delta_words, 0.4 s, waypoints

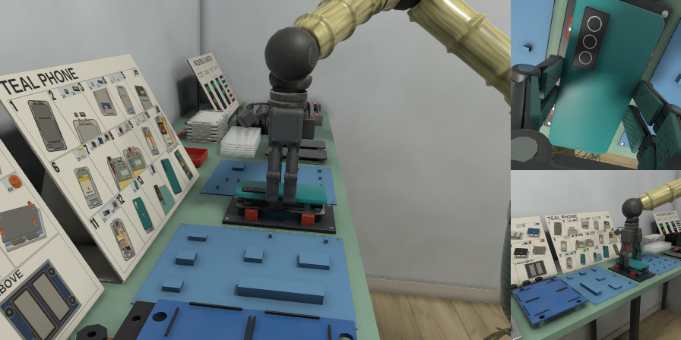R 61 279 706, 0 100 0, 11 0 99, 73. Camera 338, 1 34 94, 100 -4 0

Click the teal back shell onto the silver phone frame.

R down 3 away 2 tipaway 0 close 10
